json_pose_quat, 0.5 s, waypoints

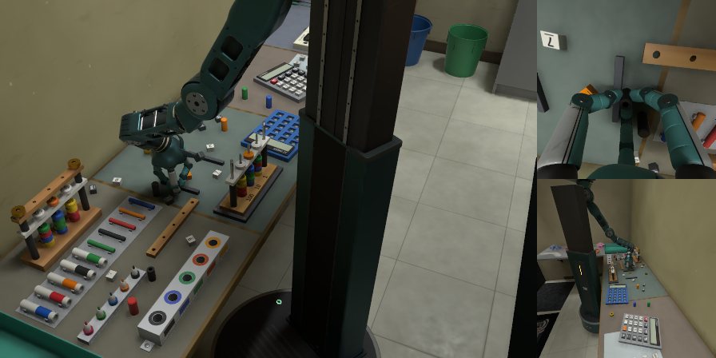R 170 -339 25, -9 0 -100, 99 10 -9, 12, tips 0 -15 152, 12 7 151, -12 7 151. Base. Camera 654 757 1008, -45 -63 -63, -81 59 0
{"arm": {"position": [0.170, -0.339, 0.025], "rotation": [0.034, -0.670, -0.741, 0.031], "gripper": 0.012, "thumb": [0.000, -0.015, 0.152], "index": [0.012, 0.007, 0.151], "middle": [-0.012, 0.007, 0.151]}, "base": [0.000, 0.000, 0.000]}

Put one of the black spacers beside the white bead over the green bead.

{"arm": {"position": [0.146, -0.333, 0.099], "rotation": [0.034, -0.668, -0.743, 0.031], "gripper": 0.000, "thumb": [0.000, -0.003, 0.146], "index": [-0.004, -0.002, 0.142], "middle": [0.004, -0.002, 0.142]}, "base": [0.000, 0.000, -0.001]}
